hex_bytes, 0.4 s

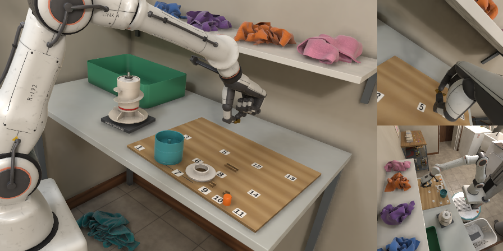R 194 451 964, 3 100 1, 74 -3 67, 1, tips 24 50 155, 26 80 157, 9 64 89, -14 61 80, -31 60 73. Base. Camera 572, 4 44 90, 100 -8 0

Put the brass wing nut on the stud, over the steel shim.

B286D26E780080B477FF6800800800800800800800800800800800800800800800800800800
